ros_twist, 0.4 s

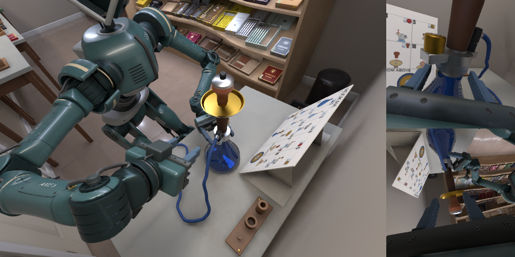R 439 -333 382, 10 84 -54, -99 11 0, 50. L 468 -129 162, 72 -69 -1, -69 -72 -1, 76. Base. Camera 575 -519 722, -31 55 -77, 93 36 -11

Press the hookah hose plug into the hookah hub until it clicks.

right_twist: {linear: {x: 0.000, y: 0.000, z: 0.000}, angular: {x: 0.00, y: 0.00, z: 0.00}}
right_gripper: {position: 0.050}
left_twist: {linear: {x: -0.079, y: 0.077, z: 0.022}, angular: {x: 0.00, y: 0.00, z: 0.00}}
left_gripper: {position: 0.076}
cmd_vel: {linear: {x: 0.000, y: 0.000}, angular: {z: 0.000}}
